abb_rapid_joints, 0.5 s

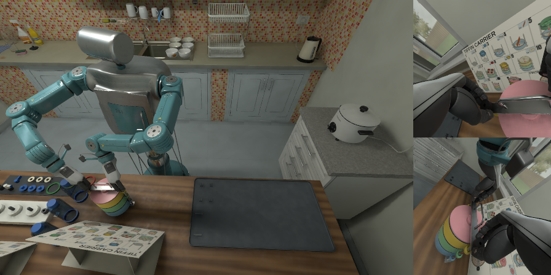R joints 80 39 -86 97 88 -50 -16, 480 -83 211, 0 1 -100, 33 94 0, 19, tips 14 29 124, 22 62 126, 4 63 125. L joints 90 12 -102 103 59 -106 137, 449 70 213, 0 0 -100, -69 -72 0, 22, tips 15 -28 125, 21 -66 126, 4 -65 126. Torso joints 391. Base. Camera 773 547 991, -66 -13 -74, -19 98 0
T_ROB_R: MoveAbsJ [79.6,39.1,-86.2,97.2,88.2,-50.0,-16.2], vmax, fine, tool0;
T_ROB_R: g_MoveTo 18.8;
T_ROB_R: Set_thumb [14.4,28.6,124.2];
T_ROB_R: Set_index [22.1,62.0,125.9];
T_ROB_R: Set_middle [4.0,62.8,125.2];
T_ROB_L: MoveAbsJ [90.4,12.3,-102.0,102.8,58.6,-106.1,136.8], vmax, fine, tool0;
T_ROB_L: g_MoveTo 22.1;
T_ROB_L: Set_thumb [15.2,-28.1,124.9];
T_ROB_L: Set_index [21.1,-65.8,125.9];
T_ROB_L: Set_middle [4.0,-64.6,126.0];
Set_torso [390.9];
Set_base [0.0,0.0,0.0];

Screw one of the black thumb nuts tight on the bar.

T_ROB_R: MoveAbsJ [77.1,39.7,-85.7,109.8,54.3,-57.6,37.8], vmax, fine, tool0;
T_ROB_R: g_MoveTo 3.6;
T_ROB_R: Set_thumb [16.5,39.7,121.3];
T_ROB_R: Set_index [21.4,52.5,123.0];
T_ROB_R: Set_middle [4.3,58.5,123.1];
T_ROB_L: MoveAbsJ [92.7,21.9,-105.6,115.3,47.2,-90.1,113.4], vmax, fine, tool0;
T_ROB_L: g_MoveTo 4.8;
T_ROB_L: Set_thumb [16.2,-42.9,119.6];
T_ROB_L: Set_index [20.3,-55.4,122.1];
T_ROB_L: Set_middle [4.0,-59.5,122.9];
Set_torso [391.8];
